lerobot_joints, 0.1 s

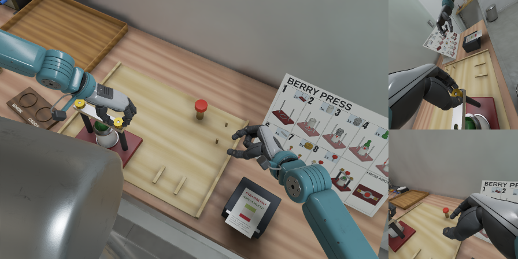R joints 52 54 -68 107 77 -29 48, 468 -101 225, -15 73 -67, 98 19 0, 15, tips 15 25 125, 15 68 126, 7 44 74. L joints 110 58 -138 121 68 -21 19, 393 200 182, -1 0 -100, -59 81 0, 20, tips 15 -30 124, 21 -64 126, 4 -64 125. Torso joints 446. Camera 50 -179 960, 47 21 -86, 49 -87 5
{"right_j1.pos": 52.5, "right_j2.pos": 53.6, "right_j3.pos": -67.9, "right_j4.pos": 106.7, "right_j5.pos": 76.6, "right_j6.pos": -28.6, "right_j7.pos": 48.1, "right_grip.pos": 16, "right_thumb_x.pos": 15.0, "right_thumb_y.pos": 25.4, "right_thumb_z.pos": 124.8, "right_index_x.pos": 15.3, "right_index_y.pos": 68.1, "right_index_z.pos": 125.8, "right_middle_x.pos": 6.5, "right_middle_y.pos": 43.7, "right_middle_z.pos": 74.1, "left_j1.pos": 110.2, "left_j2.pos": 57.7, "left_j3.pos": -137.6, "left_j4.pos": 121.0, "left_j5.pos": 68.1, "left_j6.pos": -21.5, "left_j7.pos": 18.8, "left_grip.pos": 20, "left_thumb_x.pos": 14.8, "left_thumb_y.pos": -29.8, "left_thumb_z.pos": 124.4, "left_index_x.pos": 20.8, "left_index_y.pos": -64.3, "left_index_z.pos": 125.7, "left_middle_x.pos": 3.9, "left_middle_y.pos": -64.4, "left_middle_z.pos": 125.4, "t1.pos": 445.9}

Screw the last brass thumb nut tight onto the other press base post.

{"right_j1.pos": 52.4, "right_j2.pos": 53.4, "right_j3.pos": -67.9, "right_j4.pos": 106.5, "right_j5.pos": 76.6, "right_j6.pos": -28.5, "right_j7.pos": 48.1, "right_grip.pos": 16, "right_thumb_x.pos": 14.9, "right_thumb_y.pos": 25.6, "right_thumb_z.pos": 124.8, "right_index_x.pos": 15.1, "right_index_y.pos": 68.1, "right_index_z.pos": 125.8, "right_middle_x.pos": 5.7, "right_middle_y.pos": 43.9, "right_middle_z.pos": 74.4, "left_j1.pos": 110.4, "left_j2.pos": 55.9, "left_j3.pos": -138.0, "left_j4.pos": 115.9, "left_j5.pos": 98.7, "left_j6.pos": -20.1, "left_j7.pos": -19.3, "left_grip.pos": 5, "left_thumb_x.pos": 16.3, "left_thumb_y.pos": -43.0, "left_thumb_z.pos": 120.8, "left_index_x.pos": 20.8, "left_index_y.pos": -56.5, "left_index_z.pos": 123.2, "left_middle_x.pos": 4.4, "left_middle_y.pos": -60.8, "left_middle_z.pos": 124.1, "t1.pos": 447.1}
